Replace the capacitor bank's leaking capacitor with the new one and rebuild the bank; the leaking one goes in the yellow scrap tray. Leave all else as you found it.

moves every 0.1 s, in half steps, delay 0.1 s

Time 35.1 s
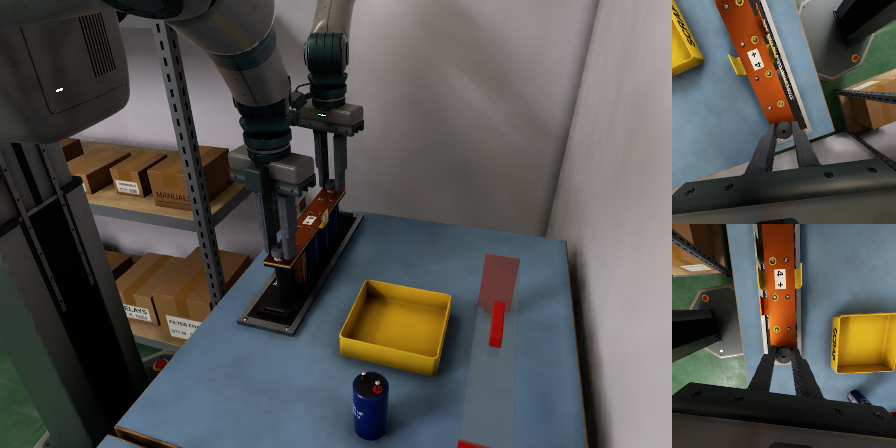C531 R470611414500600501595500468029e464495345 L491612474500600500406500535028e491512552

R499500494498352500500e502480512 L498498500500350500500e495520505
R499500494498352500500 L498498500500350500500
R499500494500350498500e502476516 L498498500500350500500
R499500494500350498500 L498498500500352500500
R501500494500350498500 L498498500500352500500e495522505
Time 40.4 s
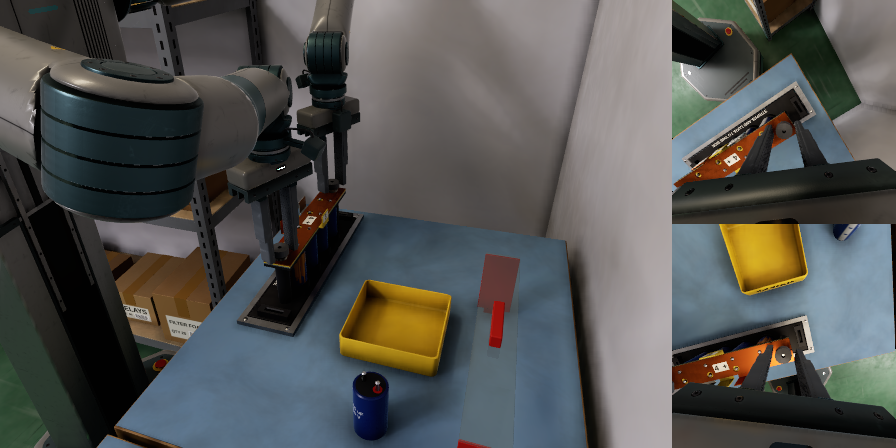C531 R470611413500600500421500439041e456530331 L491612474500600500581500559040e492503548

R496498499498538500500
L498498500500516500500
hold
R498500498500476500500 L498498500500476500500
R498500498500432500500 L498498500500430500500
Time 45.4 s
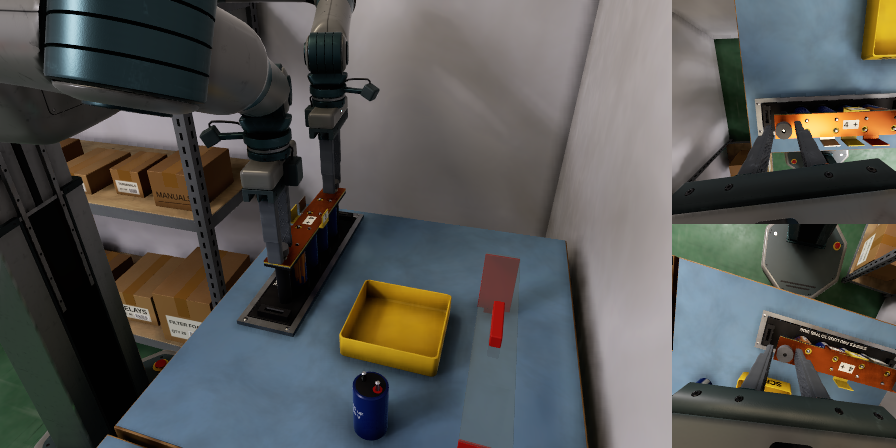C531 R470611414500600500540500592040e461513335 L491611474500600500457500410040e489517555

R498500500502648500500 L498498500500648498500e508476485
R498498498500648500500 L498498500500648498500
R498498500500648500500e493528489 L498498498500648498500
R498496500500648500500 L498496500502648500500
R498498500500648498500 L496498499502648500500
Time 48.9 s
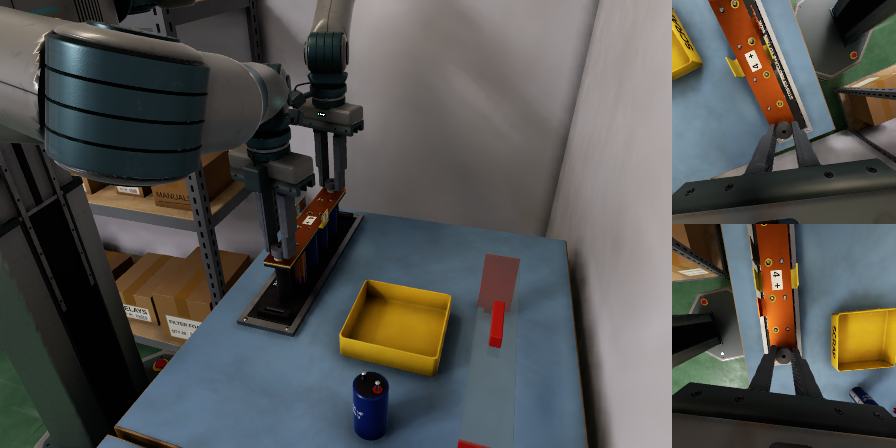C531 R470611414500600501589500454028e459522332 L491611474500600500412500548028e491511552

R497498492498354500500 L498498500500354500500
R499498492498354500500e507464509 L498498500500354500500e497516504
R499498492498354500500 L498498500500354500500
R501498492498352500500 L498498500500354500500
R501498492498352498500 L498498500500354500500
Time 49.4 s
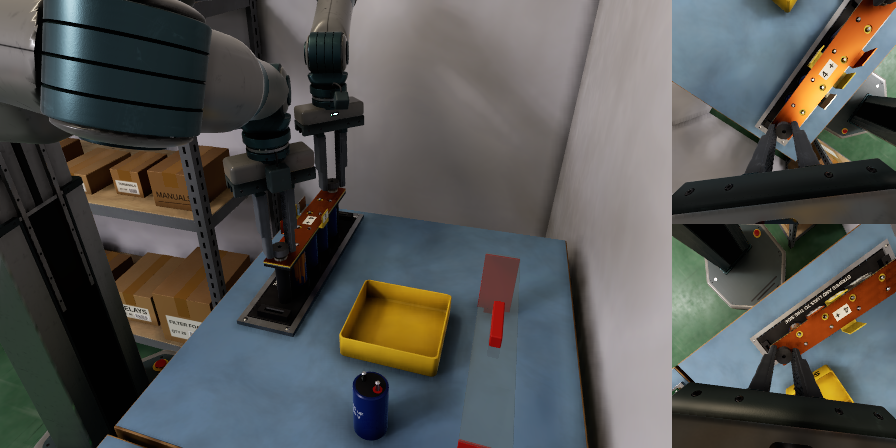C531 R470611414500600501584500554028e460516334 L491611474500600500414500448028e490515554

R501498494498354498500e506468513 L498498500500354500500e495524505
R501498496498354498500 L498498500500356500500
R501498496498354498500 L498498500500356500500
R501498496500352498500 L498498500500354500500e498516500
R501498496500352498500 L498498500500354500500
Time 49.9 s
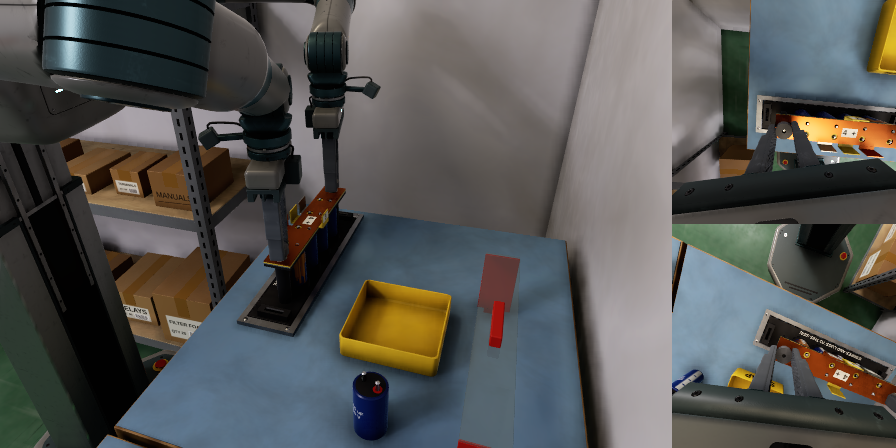C531 R470611414499600500486500599027e461509336 L491611474500600500511500401028e489521556

R501498496500352498500e504474513 L498498500500354500500
R500498498500360498500 L498498500500362500500
R500498498502400498500 L498498500500400500500
R500498498502444498500
hold
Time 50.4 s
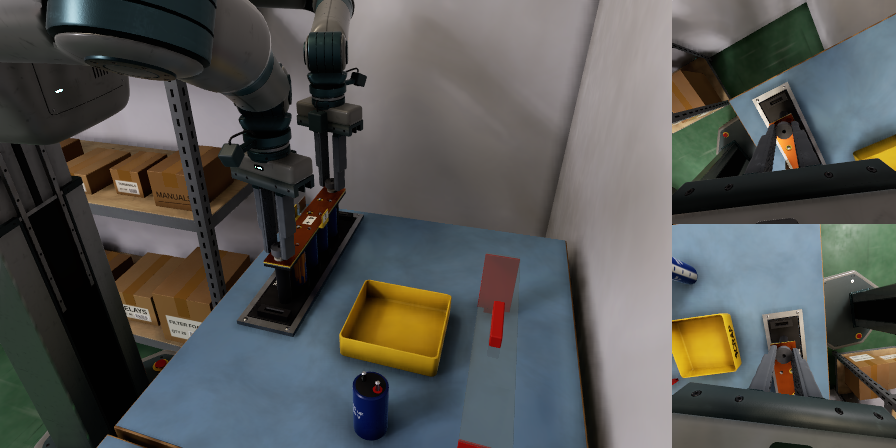C531 R470611414500600499415500553027e462505338 L491611474500600500583500445028e488524556

hold
hold
hold
R500498498500500500513 L498498500500500500512
hold
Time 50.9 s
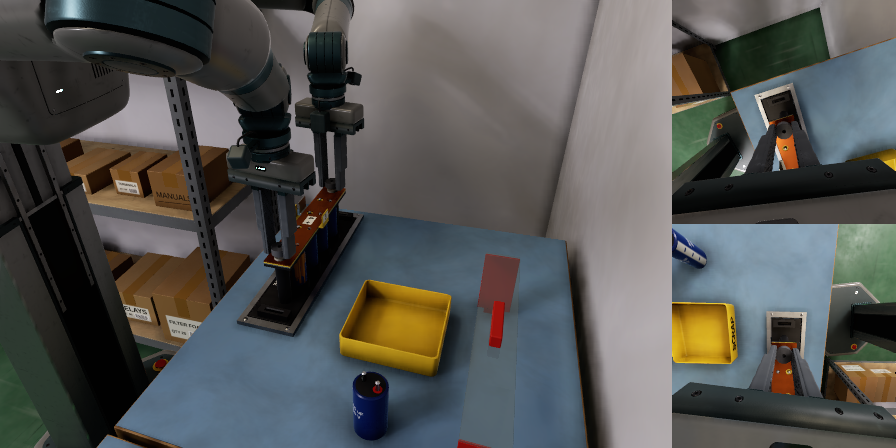C531 R470611414500600500411500545027e462505338 L491611474500600500588500452028e488524556

hold
hold
R496498499502522498500 L496498497500522500500
R496498499502562498500e497510494 L496498497500562500500
R496500499500604500500 L496498497500602500500
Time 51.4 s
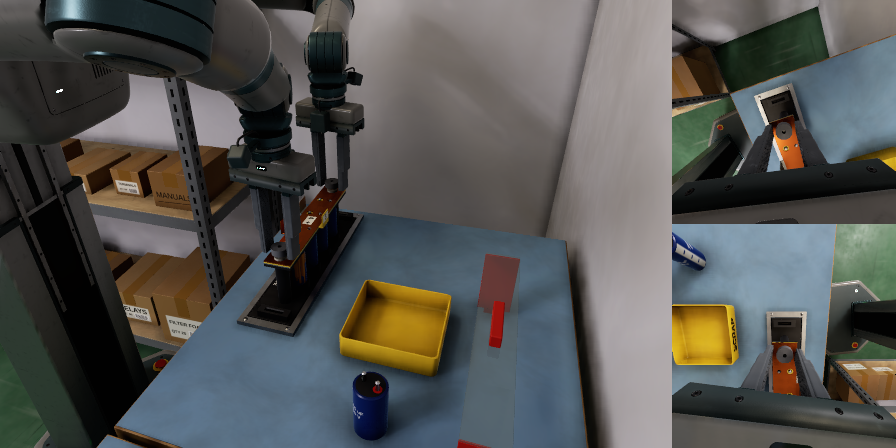C531 R470611414500600500416500555040e462506338 L491611474500600500582500442040e488524556

R498500500500630500500 L498498498500630500500e507476491
R498500500500642500500 L498498500500642500500
R498500498500646500500e495524489 L498498500500646500500
R498498498500648500500 L498496500500648500500
R498498500500648500500 L498496498500648500500
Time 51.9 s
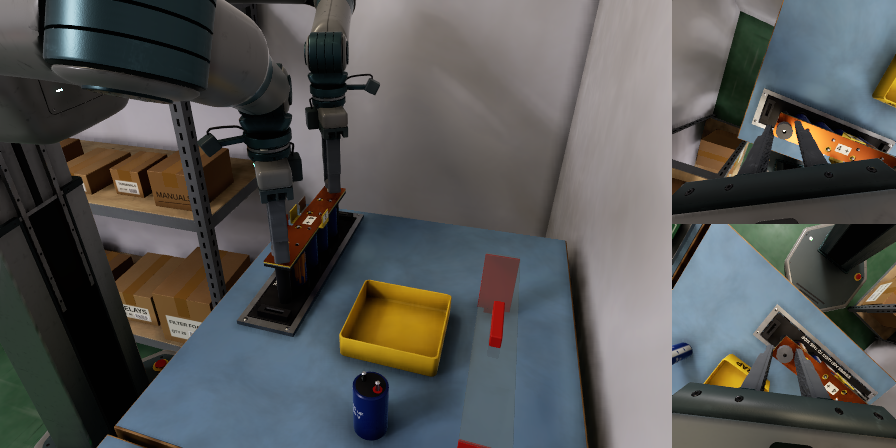C531 R470611413500600500499500600040e461510336 L491611474500600500498500400040e489519555

R496498499500648500500 L498498500500648498500e506480489
R498498500500648498500 L498498500500648498500
R496500497500648498500 L498498498500648498500
R498500500500648498500e493530489 L496500499502648500500e510480487
R498500500500648500500 L498498500500648500500
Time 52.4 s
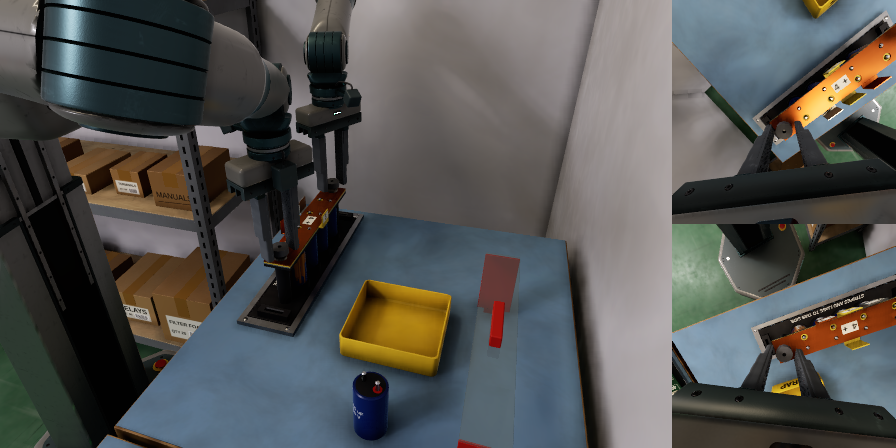C531 R470611413500600500587500550040e460516334 L491611474500600500412500453040e490515554

R498498500500648500500 L498498500500648500500e506474489
R498496500500648500500 L498496500500648500500
R498498500500648498500e493526491 L496496499500648500500
R496500497500648498500 L496498499500648498500
R496498499500648500500 L498498498500648498500
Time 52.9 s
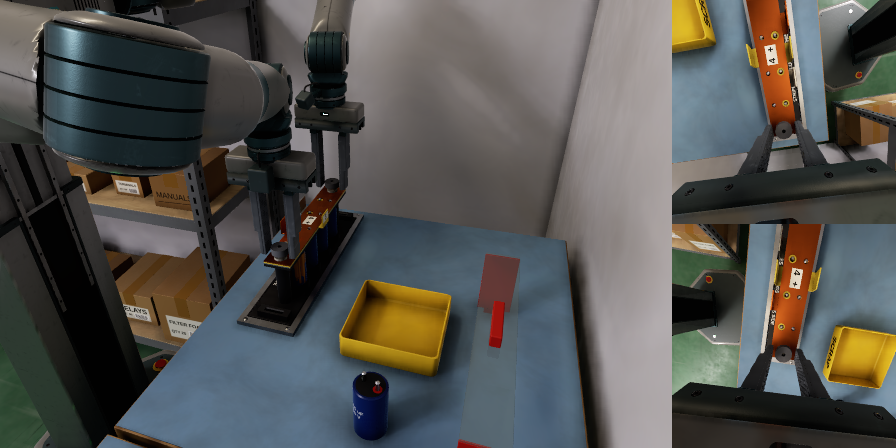C531 R470611413500600500591500458040e459521333 L491611474500600500410500544040e490511553

R496500499500648500500 L498500500500648498500e506478485
R500498500500648500500 L498498500500648500500
R498500500500648498500e493530495 L498498500500648500500
R498498500500648498500 L498498500500648500500
R498498500500648500500 L498498500500648500500
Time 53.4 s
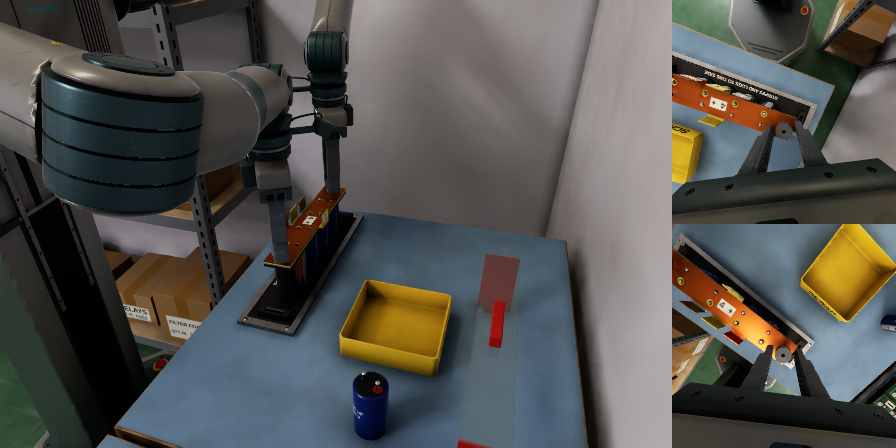C531 R470611413500600500498500400040e457529331 L491611474500600500505500600040e491506550

R498498500500646500500e492534497 L498496498500648500500e506478485
R498500498500644500500 L498498498500644500500
R498500498500628500500 L498498500500628498500
R498498500500604500500 L496498499500604500500
R498498500500570500460 L496498499500570500460
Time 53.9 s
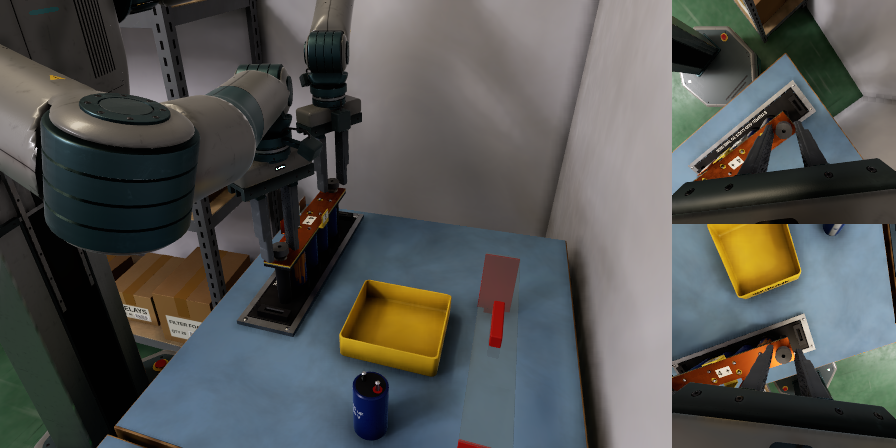C531 R470611413500600500421500439040e455535330 L491611474500600500581500558040e492503549

R496498499498540500500 L498498500500538500500
Re502498502 L498498500500516500500
hold
R498498500500476500500 L498498500500476500500
R498498500500430500500 L498498500500432500500e500508500
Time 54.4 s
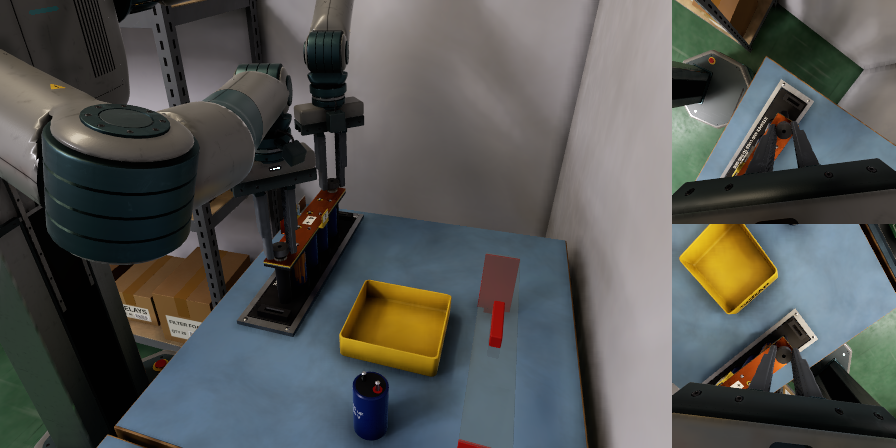C531 R470611413500600500409500457028e455536330 L491611474500600500592500540027e492502548

R498498500500388500500 L498498500500390500500
R496498499500366500500e510466503 L498498500500366500500
R496498499500358500500 L498498500500358500500
R496498499500356500500 L498498500500356500500
R496498497500354500500e508466503 L498498500500354500500e497522508
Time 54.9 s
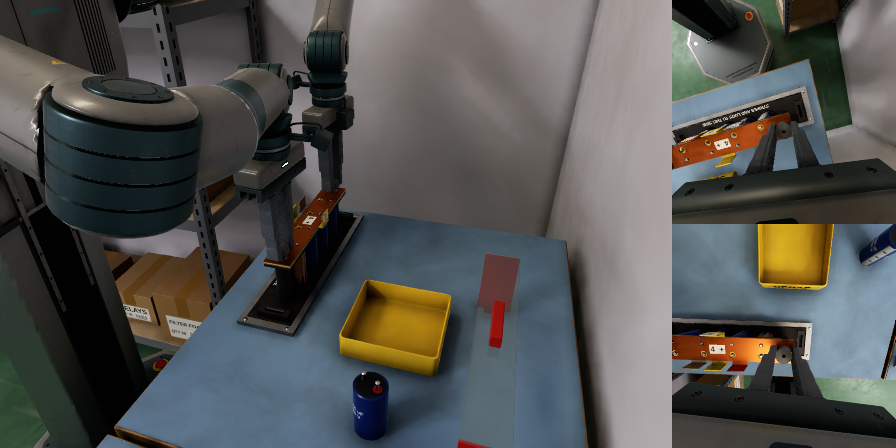C531 R470611414500600500466500406028e456532331 L491611474500600500537500593027e492504549

R496498497500354500500 L498498500500354500500
R496498497500354500500 L498498500500354500500
R497498495500354500500e507466505 L498498500500354500500e499518506
R497498495500354500500 L498498500500354500500
R497498495500354500500 L498498500500354500500
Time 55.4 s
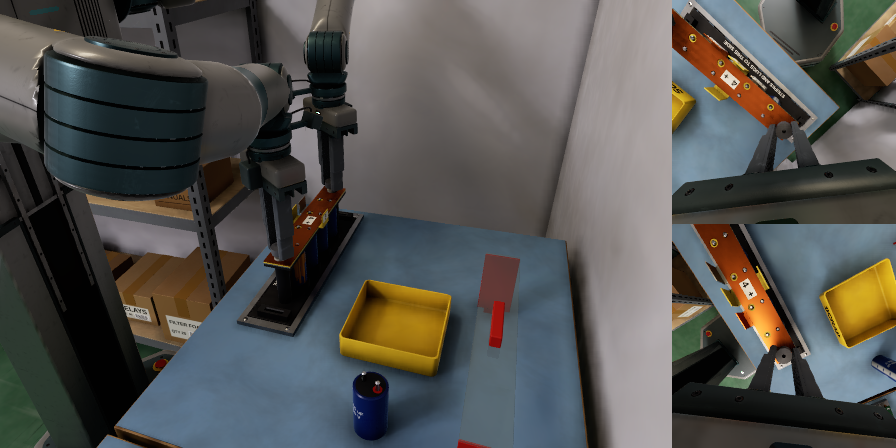C531 R470611414500600500564500423028e458525332 L491611474500600500439500579027e491509551

R497498494498356500500e507470507 L498498500500354500500
R497498494498356500500 L498498500500354500500e497520506
R497498494498356500500 L498498500500356500500
R499498494498354500500e507470509 L498498500500356500500
R499498494498354500500 L498498500500354500500
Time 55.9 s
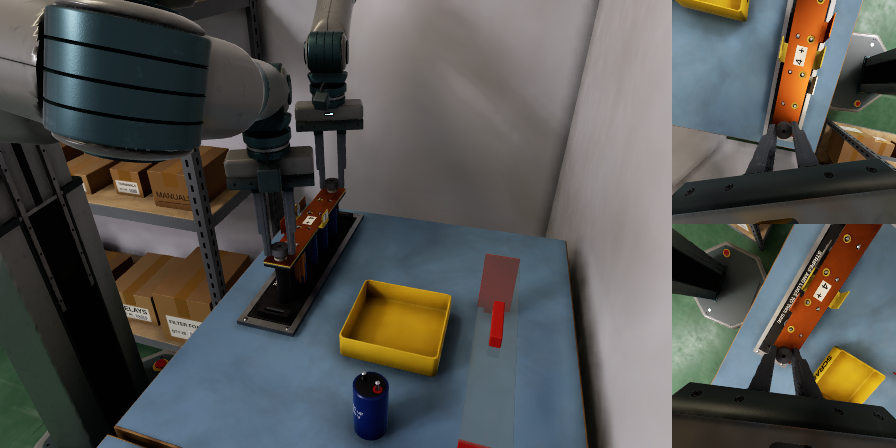C531 R470611414500600500597500526028e460518333 L491611474500600500403500477027e490514553

R499498494498354498500e507468511 L498498500500354500500
R501498494500354498500 L498498500500354500500
R501498494500354498500 L498498500500354500500e498516502
R501498494500356498500 L498498500500354500500
R501498494500356498500e504474513 L498498500500354500500
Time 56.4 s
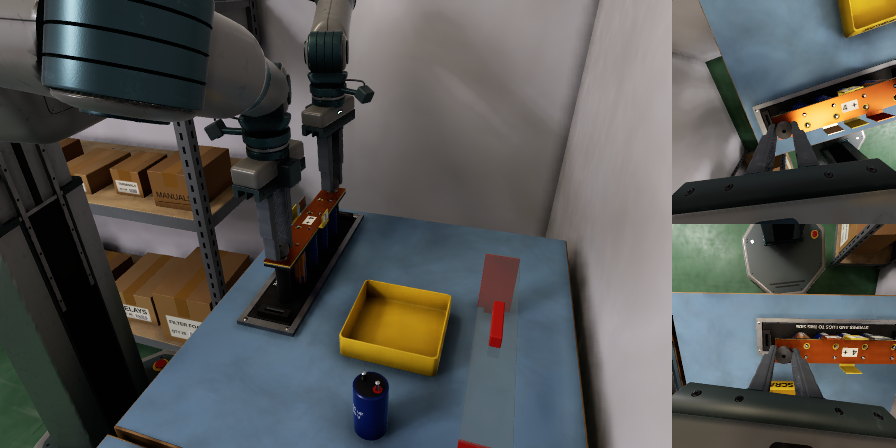C531 R470611414499600500526500596028e461512335 L491611474500600500470500405027e489518555

R501498496500356498500 L498498500500354500500
R503498496500354498500 L498498500500354500500
R503498496500354498500e505472511 L498498500500354500500e495522505
R502498498500354500500 L498498500500356500500
R500498498500380500500 L498498500500380500500
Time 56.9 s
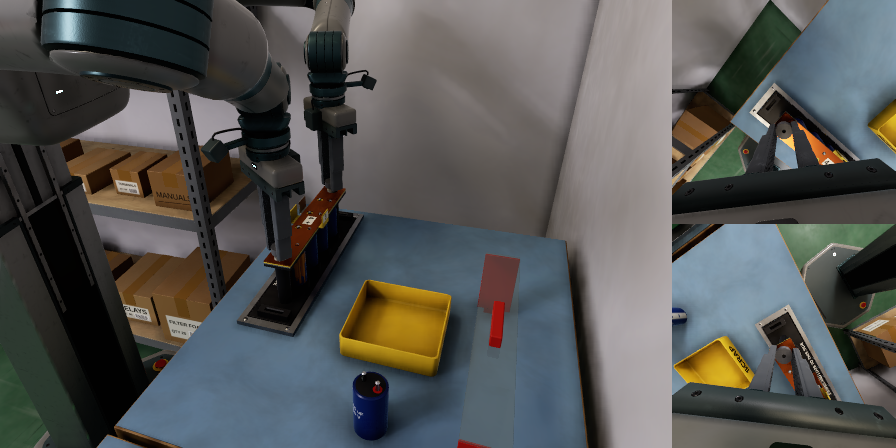C531 R470611414500600500438500579028e461508337 L491611474500600500559500420027e488522556

R500498498500424498500 L498498500500424500500
hold
R500498500500488500500
hold
hold
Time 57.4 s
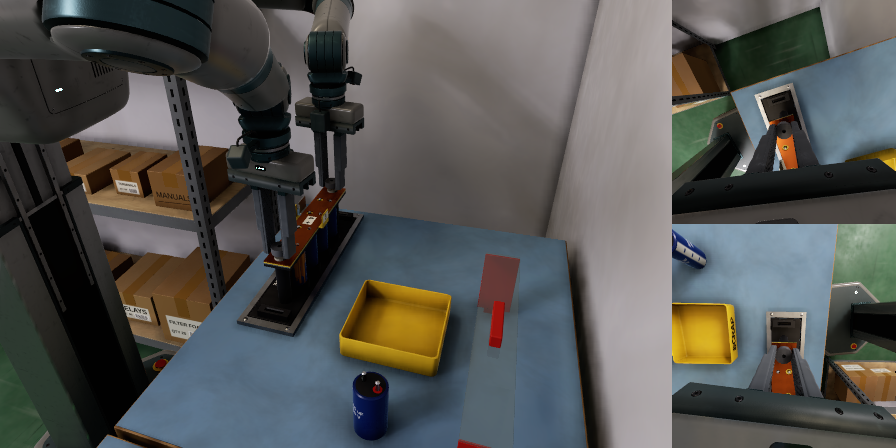C531 R470611413500600500411500545028e462505338 L491611474500600500588500452027e488524557

hold
hold
hold
R500498500500500498512 L498498500500500500513
hold
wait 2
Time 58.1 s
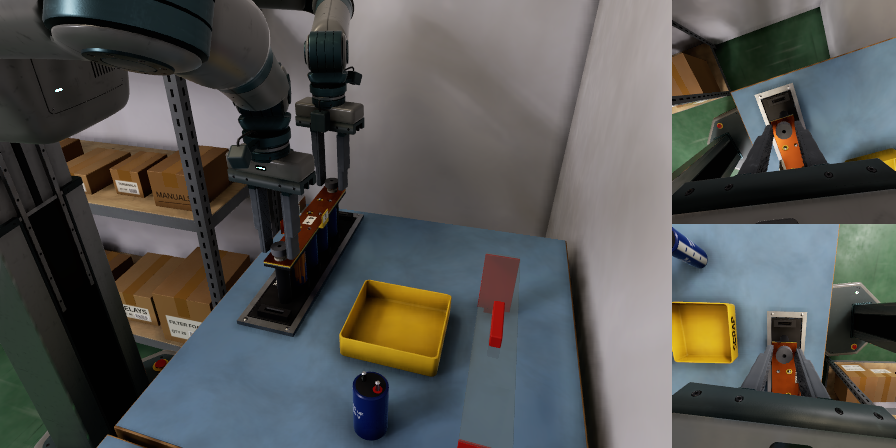C531 R470611414500600500410500544040e462505338 L491611474500600500588500452040e488524557

R496498497500524500500 L496498497500522500500
R496498497500564500500 L496498497500562500500e505488495
R496500499500604500500 L496498497500602498500
R498500500500628500500e497524492 L498498500500628498500
R498500500502640500500 L498496498500642500500e507476493
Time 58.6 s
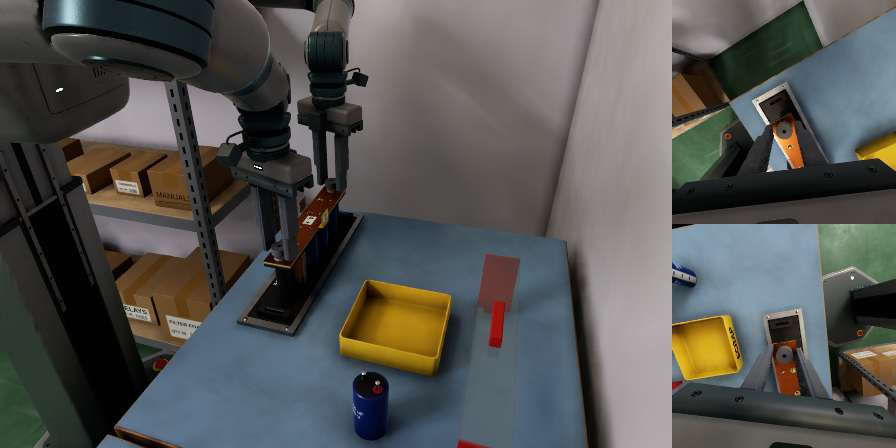C531 R470610414500600500433500574040e462507337 L491611474500600500565500424040e488522556

R498498498500646500500 L498498500502646500500
R498498500500648500500e495526489 L498498500500648500500
R498498500500648500500 L498498498500648500500
R498500500500648500500e493526491 L498498500500648500500e508474489
R498498500500648498500 L498498500500648498500
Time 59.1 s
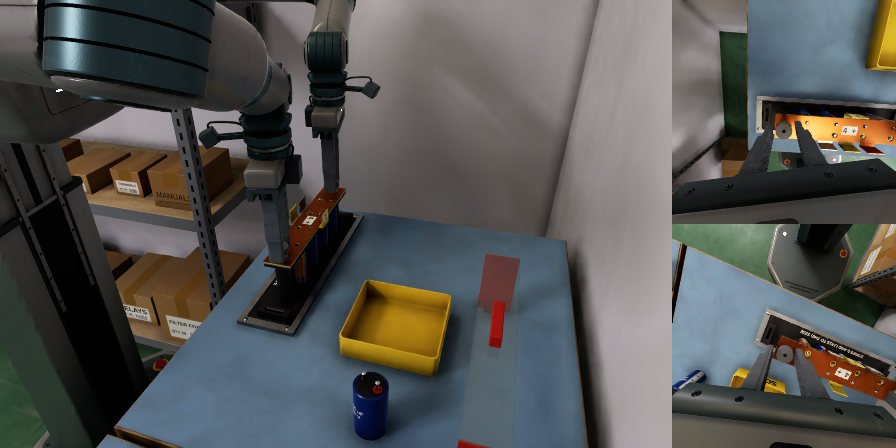C531 R470611414500600500530500595040e461512335 L491611474500600500467500406040e489518555

R496500497500648500500 L498498500500648498500
R496498499500648498500e493530489 L498496500500648500500
R496498499500648500500 L498498500502648500500
R498498500500648498500e493526489 L498498498500648500500
R498500498500648500500 L498500500500648500500e506480487
